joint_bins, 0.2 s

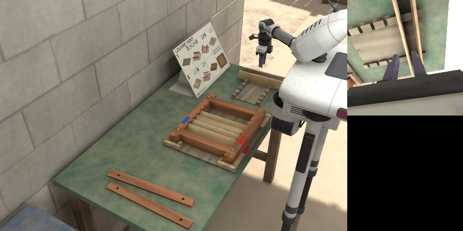R joints 94 107 -93 67 -73 94 -27, 549 -542 140, 0 0 -100, 0 -100 0, 28. Torso joints 564. Base. Camera -38 1237 1171, 45 -66 -60, -84 -53 -4

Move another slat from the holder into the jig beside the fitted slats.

129 124 126 132 125 123 130 65 128 128 128 128
